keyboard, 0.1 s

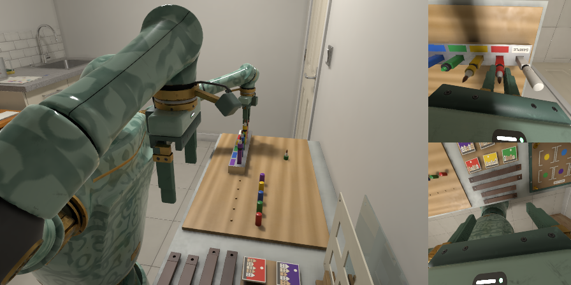R -57 249 397, 0 100 0, -20 0 -98, 110. L 143 459 1182, 0 100 -1, 40 0 92, 18. Base. Camera 590, 0 43 90, 100 1 0

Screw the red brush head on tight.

L> e12 x6
